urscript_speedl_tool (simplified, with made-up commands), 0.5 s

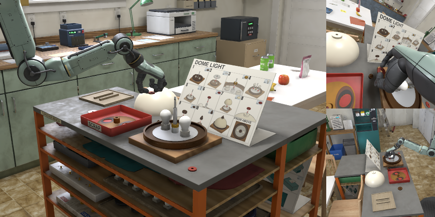R -53 450 1556, -5 98 17, 96 0 27, 10, tips 22 37 128, 24 77 130, 8 54 76, -14 52 67. Base. Camera 606, 0 31 95, 100 1 0

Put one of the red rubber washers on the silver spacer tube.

speedl(in_tool([-0.200, 0.055, -0.099, 0.00, 0.00, 0.02]), a=5)
rq_move(255)
set_thumb([0.000, 0.000, 0.000])
set_index([0.000, 0.000, 0.000])
set_middle([0.000, 0.000, 0.000])
set_ring([0.000, 0.000, 0.000])
set_base([0.000, 0.000, 0.000])
